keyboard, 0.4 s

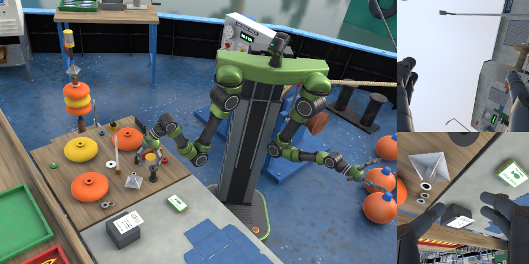R -126 1200 1205, -4 91 -42, 99 0 -10, 50, tips 0 -34 146, 12 33 147, -12 33 147. L 967 1080 1122, 55 -58 -60, 39 81 -43, 126, tips 0 75 145, 12 -74 147, -12 -74 147. Base. Camera 2178, 6 63 78, 100 -10 0

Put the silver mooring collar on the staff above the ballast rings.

R> a1 w1 L> a1 r1 w1 B 7 7 0.5
